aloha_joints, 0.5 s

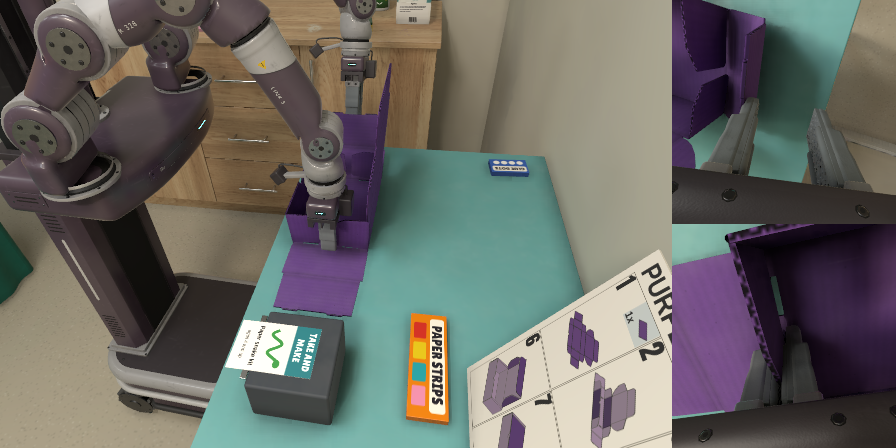R joints -11 40 16 96 0 28 10, 464 -113 15, 0 0 -100, -1 100 0, 6. L joints 15 31 10 102 26 44 -33, 449 225 103, 1 -31 -95, -3 95 -31, 43. Torso joints 605. Base. Camera 630 -708 599, -19 73 -66, 98 21 -4
[0.265, 0.538, 0.183, 1.780, 0.451, 0.771, -0.584, 0.46, -0.186, 0.696, 0.283, 1.669, -0.004, 0.493, 0.176, 0.07, 0.605, 0.000, 0.000, 0.000]

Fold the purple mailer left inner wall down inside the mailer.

[0.179, 0.521, 0.207, 1.798, 0.603, 0.781, -0.619, 0.80, -0.188, 0.716, 0.289, 1.660, -0.007, 0.482, 0.180, 0.00, 0.604, 0.000, 0.000, 0.000]
